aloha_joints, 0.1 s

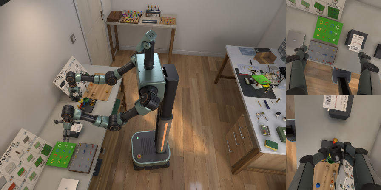R joints 53 -11 56 1 -105 11, 659 -111 233, 5 14 -99, 100 -4 4, 10, tips 0 -12 144, 12 15 146, -12 15 146. L joints 44 0 84 0 -110 90, 654 236 289, 29 0 -96, 0 -100 0, 126, tips 0 75 145, 12 -74 147, -12 -74 147. Torso joints 855. Base. Camera 185 905 1384, -7 -66 -75, -99 10 0
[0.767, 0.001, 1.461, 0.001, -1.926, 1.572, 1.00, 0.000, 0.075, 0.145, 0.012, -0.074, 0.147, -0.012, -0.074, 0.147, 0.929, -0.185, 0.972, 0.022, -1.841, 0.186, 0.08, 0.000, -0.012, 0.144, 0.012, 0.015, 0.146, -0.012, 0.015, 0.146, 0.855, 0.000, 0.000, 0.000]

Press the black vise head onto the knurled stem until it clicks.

[0.768, -0.004, 1.461, -0.004, -1.927, 1.572, 1.00, 0.000, 0.075, 0.145, 0.012, -0.074, 0.147, -0.012, -0.074, 0.147, 0.928, -0.181, 0.975, 0.025, -1.842, 0.184, 0.00, 0.000, 0.015, 0.129, 0.012, -0.008, 0.135, -0.012, -0.008, 0.135, 0.855, 0.013, 0.039, -0.100]
